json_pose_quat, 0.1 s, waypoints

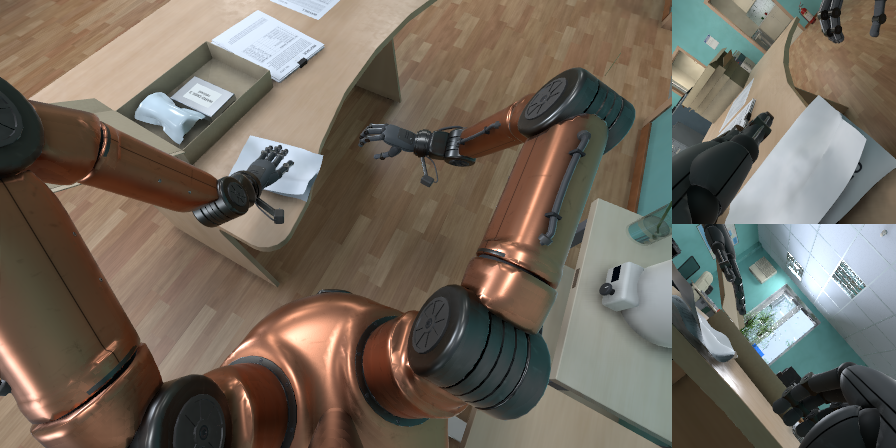R 520 -235 775, 37 56 -74, 41 62 67, 43, tips 12 11 104, 18 67 105, 4 68 105, -10 68 102. L 461 18 795, 19 -11 -98, -85 47 -22, 25, tips 46 -87 62, 22 -120 81, 4 -129 86, -15 -122 82. Camera 41 -15 1401, 43 -12 -90, -26 -97 0
{"right": {"position": [0.520, -0.235, 0.775], "rotation": [0.105, 0.268, 0.894, 0.344], "gripper": 0.043, "thumb": [0.012, 0.011, 0.104], "index": [0.018, 0.067, 0.105], "middle": [0.004, 0.068, 0.105], "ring": [-0.010, 0.068, 0.102]}, "left": {"position": [0.461, 0.018, 0.795], "rotation": [0.052, -0.504, 0.856, -0.096], "gripper": 0.025, "thumb": [0.046, -0.087, 0.062], "index": [0.022, -0.120, 0.081], "middle": [0.004, -0.129, 0.086], "ring": [-0.015, -0.122, 0.082]}}

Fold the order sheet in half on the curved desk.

{"right": {"position": [0.520, -0.236, 0.774], "rotation": [0.107, 0.267, 0.893, 0.347], "thumb": [0.012, 0.012, 0.104], "index": [0.018, 0.067, 0.106], "middle": [0.003, 0.068, 0.106], "ring": [-0.010, 0.068, 0.101]}, "left": {"position": [0.442, -0.027, 0.790], "rotation": [0.073, -0.674, 0.730, -0.082], "gripper": 0.024, "ring": [-0.015, -0.122, 0.081]}}
